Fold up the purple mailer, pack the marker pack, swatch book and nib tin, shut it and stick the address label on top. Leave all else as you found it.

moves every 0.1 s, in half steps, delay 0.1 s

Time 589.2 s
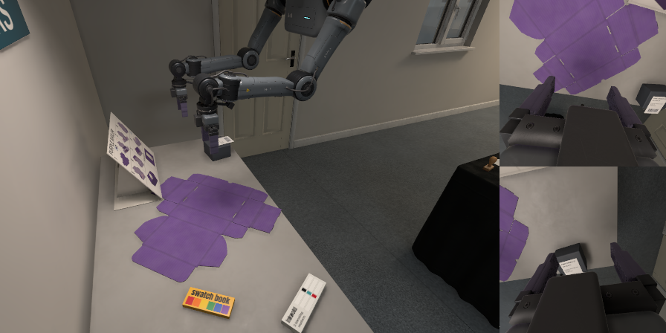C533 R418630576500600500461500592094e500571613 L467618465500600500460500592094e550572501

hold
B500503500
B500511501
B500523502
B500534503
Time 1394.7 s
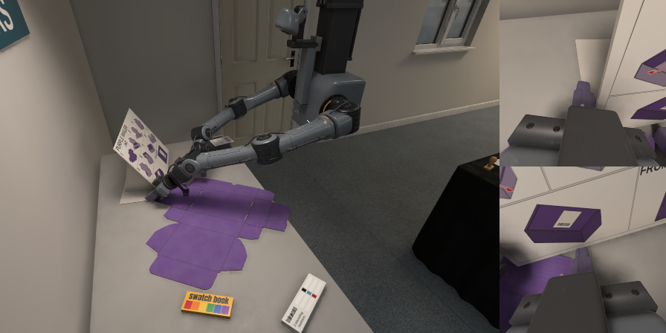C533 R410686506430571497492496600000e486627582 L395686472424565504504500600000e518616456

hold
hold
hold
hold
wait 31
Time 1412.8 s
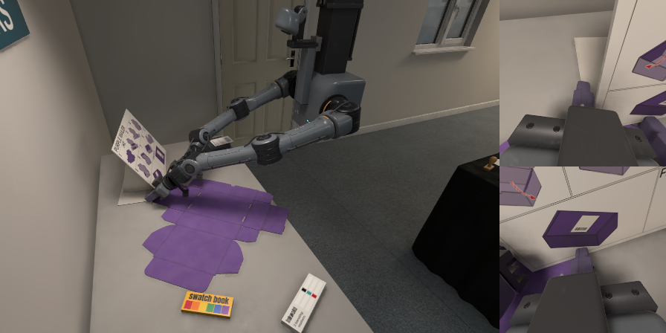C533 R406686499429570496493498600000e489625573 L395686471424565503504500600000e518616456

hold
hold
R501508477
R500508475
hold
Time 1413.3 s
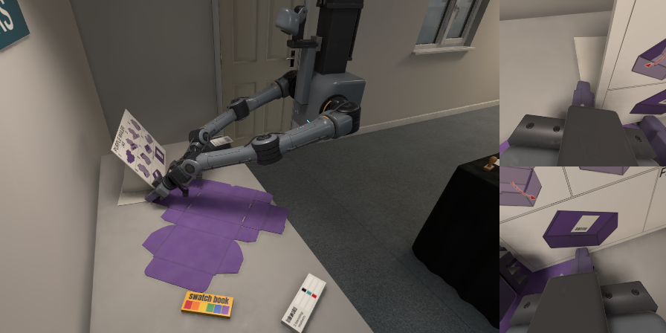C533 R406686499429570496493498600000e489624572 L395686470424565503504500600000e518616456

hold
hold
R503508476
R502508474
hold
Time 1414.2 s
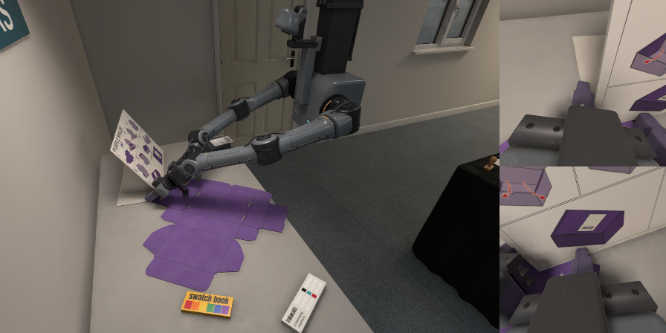C533 R405685496429570495492499600000e490624570 L395686471424565503504500600000e518616456

R502512492
R503512489
hold
hold
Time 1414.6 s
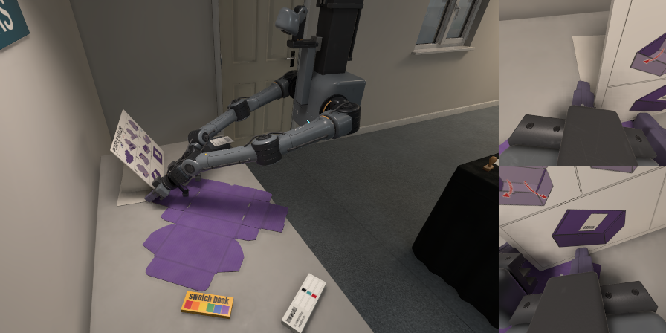C533 R405685496429570495492499600000e490624570 L395686471424565503504500600000e518616457

R502512487
R501512486
hold
hold
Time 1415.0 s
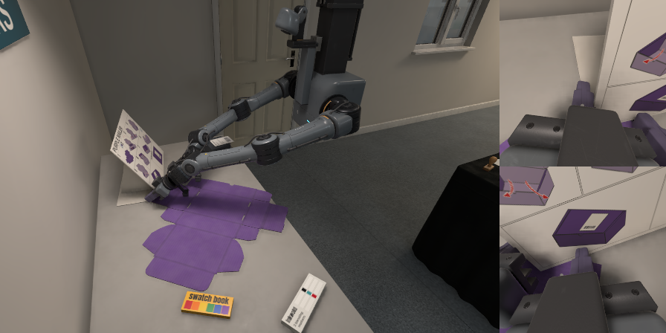C533 R406685495429570495492499600000e491623569 L395686471424565503504500600000e518616457

hold
hold
R500512487
hold
R500512487
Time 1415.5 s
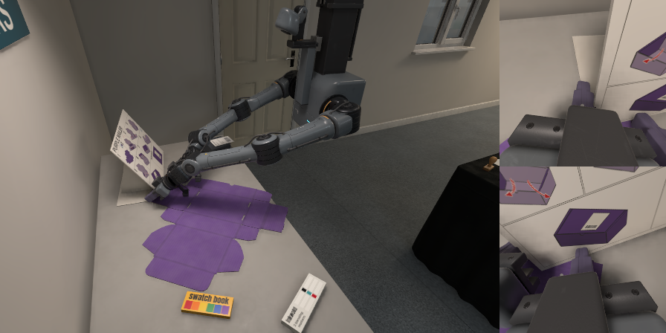C533 R406685495429570495492499600000e491623568 L395686471424565503504500600000e518616457

hold
R500512487
hold
hold
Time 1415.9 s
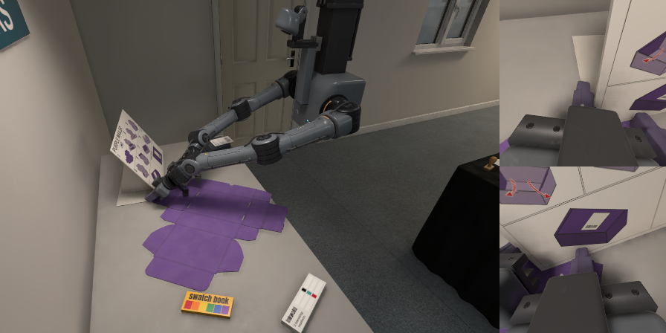C533 R405685495429570495492499600000e491623568 L395686471424565503504500600000e518616457

R501512484
R500512482
hold
hold
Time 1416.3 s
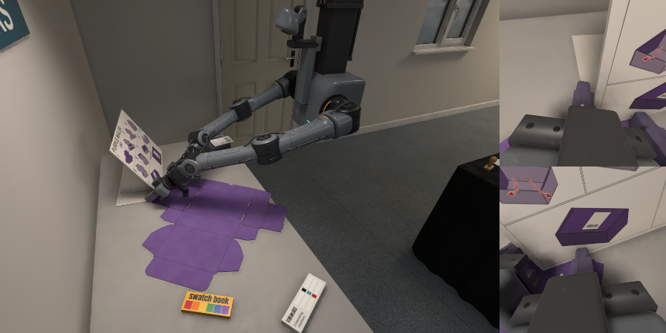C533 R405685494429570495492499600000e492623566 L395686471424565503504500600000e518616457

hold
hold
R502512487
R501512486
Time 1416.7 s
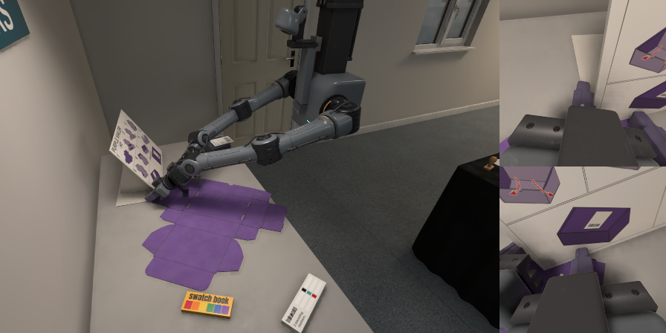C533 R405685494429570495492499600000e492623566 L395686471424565503504500600000e518616457

hold
hold
R501512486
R501512484
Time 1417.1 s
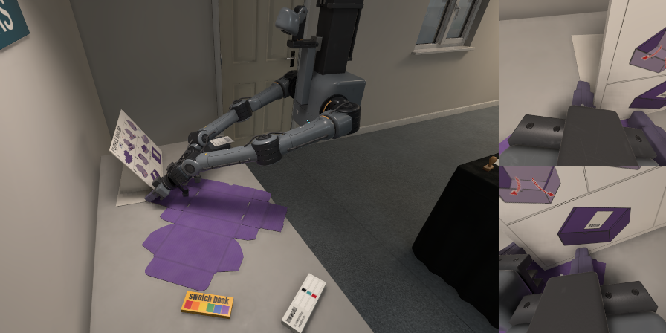C533 R405685494429570495492499600000e492623565 L395686471424565503504500600000e518616457

hold
R501512484
hold
hold
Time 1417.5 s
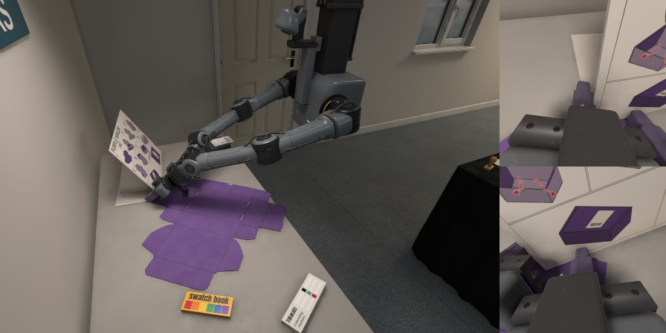C533 R405685493429570495492499600000e493622564 L395686471424565503504500600000e518616457

R501512486
hold
R501512486
hold
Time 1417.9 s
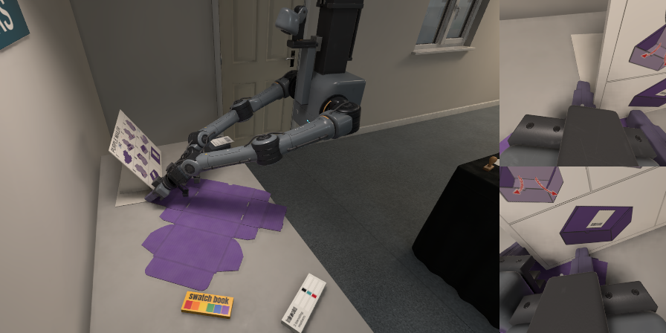C533 R405685493429570495492499600000e493622564 L395686471424565504504499600000e518616457

hold
hold
hold
R501512486
hold
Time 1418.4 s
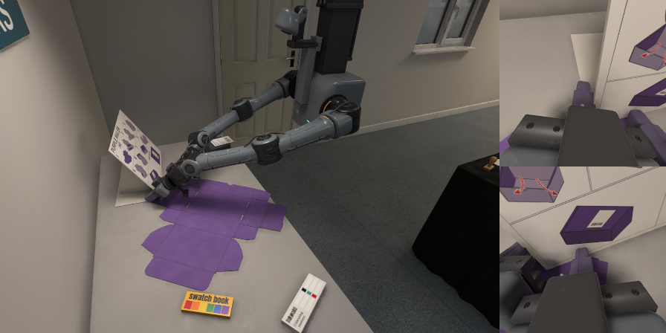C533 R404685492429570495492499600000e493622563 L395686471424565504504499600000e518616457

R503512485
hold
hold
hold
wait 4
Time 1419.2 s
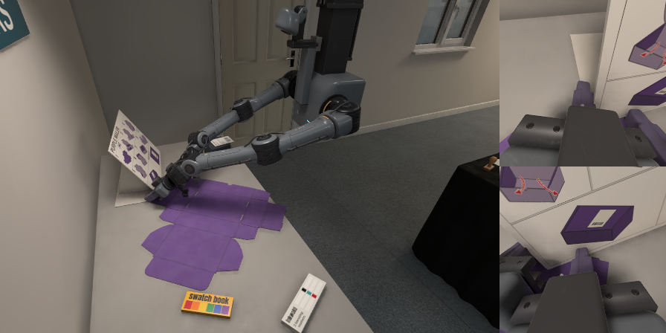C533 R404685492429570494492500600000e494622563 L395686470424565504504499600000e518616456

hold
hold
hold
hold
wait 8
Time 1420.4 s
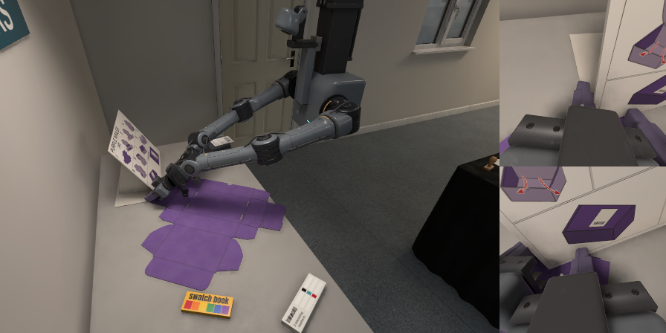C533 R404685491428569493491501600000e494622563 L395686470424565505505499600000e518616456

hold
hold
hold
hold
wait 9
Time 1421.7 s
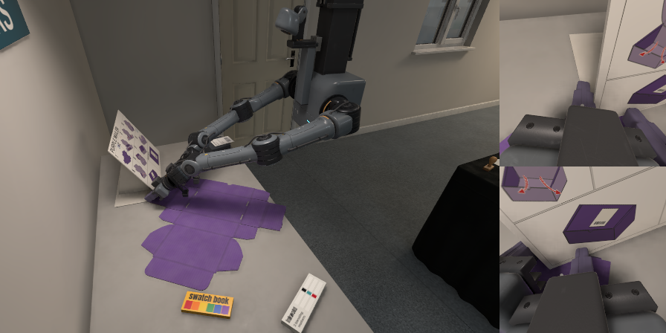C533 R404685491428569493491501600000e494622563 L395685470424565505505498600000e518616456

hold
hold
hold
hold
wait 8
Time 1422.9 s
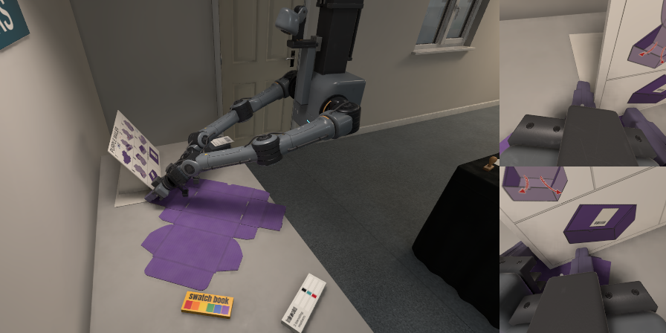C533 R404685491428569493491501600000e494622563 L395685470424565505505498600000e518616456

hold
hold
hold
hold
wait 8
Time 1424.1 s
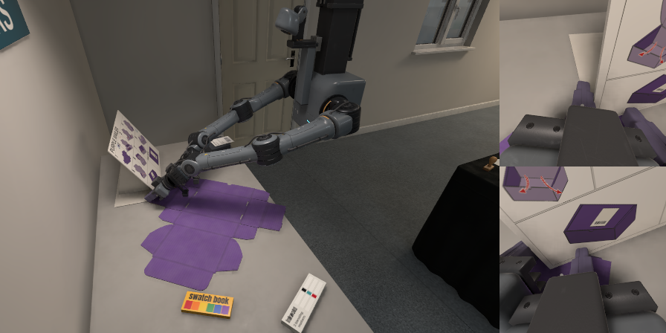C533 R404685491428569493491501600000e494622563 L395685470424565506506498600000e518615456

hold
hold
hold
hold
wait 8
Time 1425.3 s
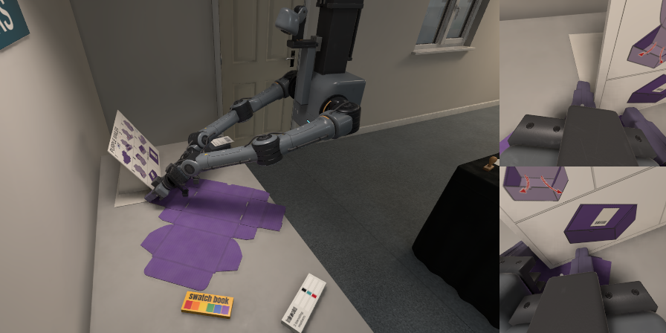C533 R404685491428569493490501600000e494622564 L395685470424565506506498600000e518615456

hold
R507512496
hold
hold
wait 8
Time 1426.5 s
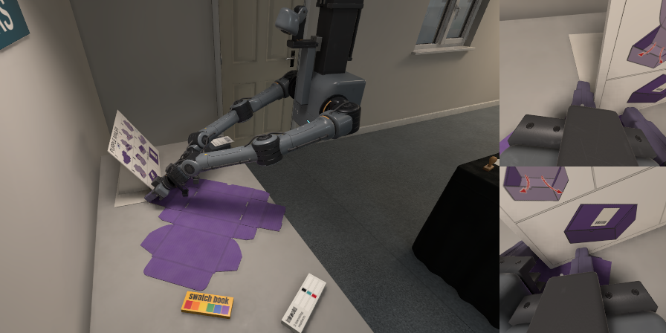C533 R404685491428569492490501600000e494622563 L395685470424565506506498600000e518615456

hold
hold
hold
hold
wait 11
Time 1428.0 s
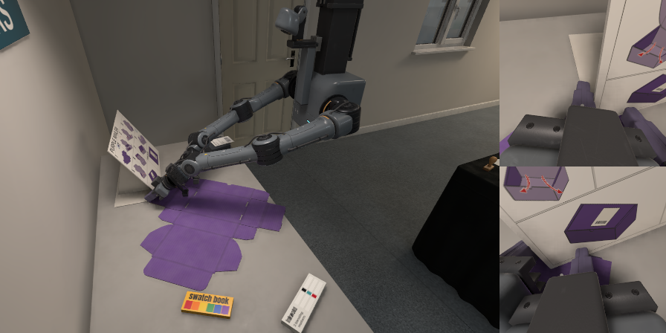C533 R404685491428569492490501600000e494622564 L395685470424565506506498600000e519615456

hold
hold
hold
hold
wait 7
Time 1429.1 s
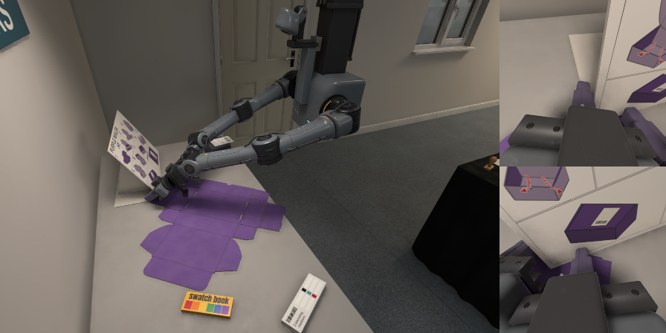C533 R404685491428569492490501599000e494622564 L395685470424565506506498600000e519615456

hold
hold
hold
hold
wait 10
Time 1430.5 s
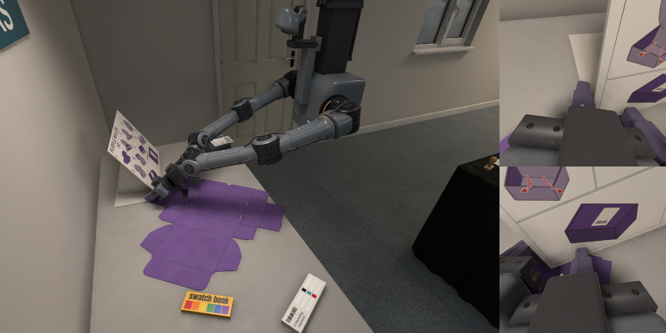C533 R404685491428569492490501599000e493622564 L395685470424565506506498600000e519615456

hold
hold
hold
hold
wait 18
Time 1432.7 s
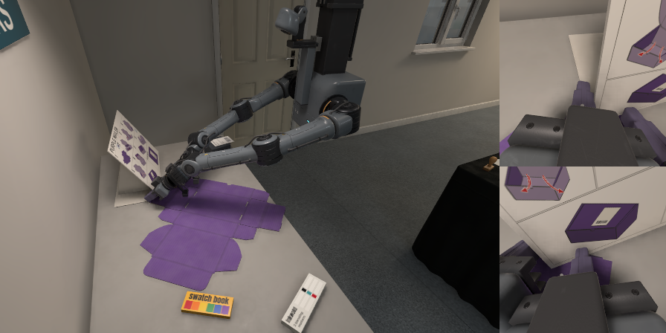C533 R404685491428569492490501599000e493622564 L395685470424565506506498600000e519615456

hold
hold
hold
hold
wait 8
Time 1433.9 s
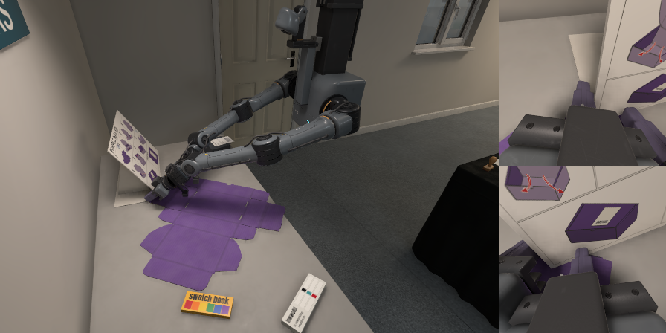C533 R404685491428569492490501599000e493622564 L395685470424565506506498600000e519615456

hold
hold
hold
hold
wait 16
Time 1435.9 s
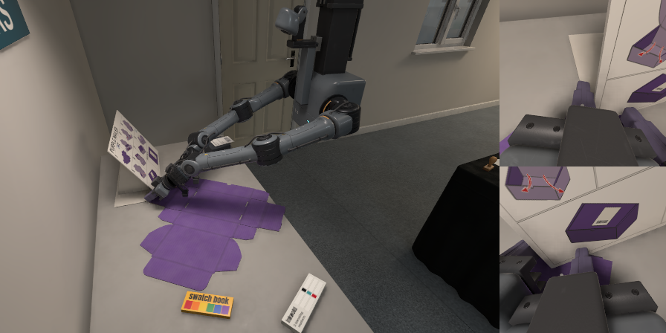C533 R404685491428569492490501599000e493622564 L395685470424565506506498600000e519615456

hold
hold
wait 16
R508510507
R508510516e497496504
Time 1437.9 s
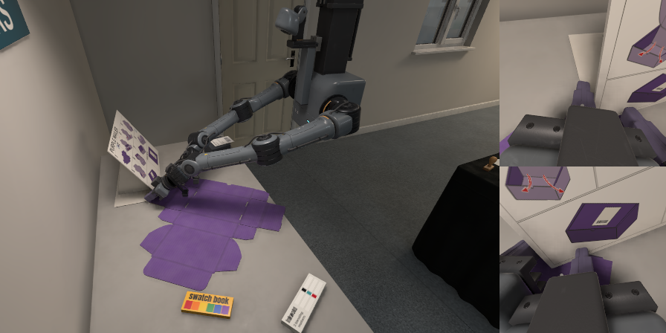C533 R404685491428569491490501599000e493622564 L395685471424565506506498600000e519615456

R508506523e492496511
R509502525e490496515
R508502516
hold
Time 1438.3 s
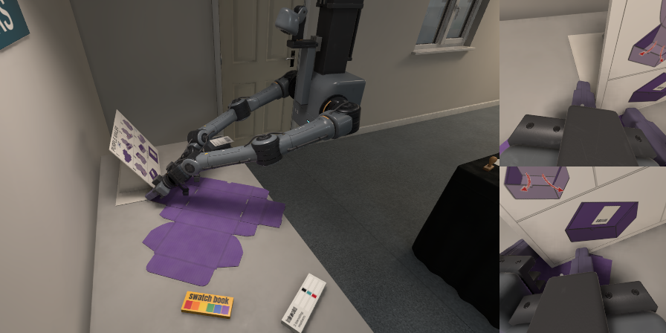C533 R404685494429570492489501599000e490623569 L395685474424565506507498600000e518616456

hold
hold
hold
R507494512 L506510499
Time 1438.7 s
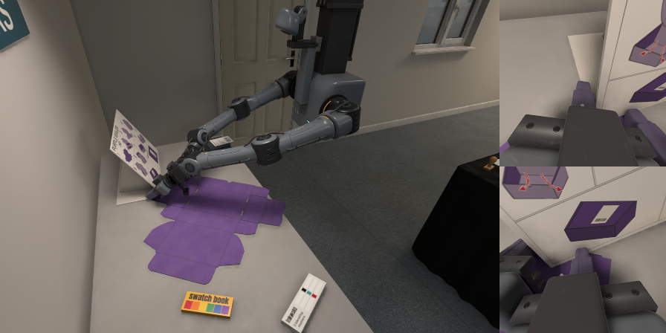C533 R405685495429570493490500599000e490622569 L395685474424565505506499600000e518616456

R510488524 L506506494
R512486532 L506500490
R512486532 L505496484
R510484536 L502490483e500484496
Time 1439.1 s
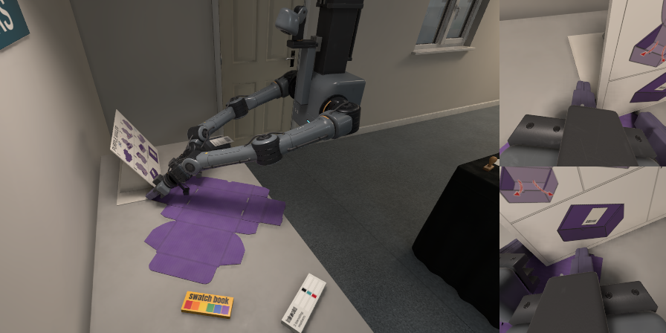C533 R406683499430571493490500599000e487623576 L395685473424565505506499600000e518615456

R506484542 L499484485
R505488547 L498484492
R502496546 L500490496
R503500535 L501492497
